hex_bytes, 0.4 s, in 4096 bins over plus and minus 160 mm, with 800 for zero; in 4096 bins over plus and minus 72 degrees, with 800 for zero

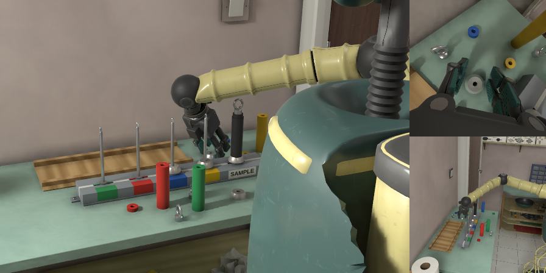R 39 681 1577, 32 85 42, 80 0 -60, 50. Base. Camera 709, 1 38 92, 100 -2 0

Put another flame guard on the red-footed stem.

86780175E800803805ACB800800800
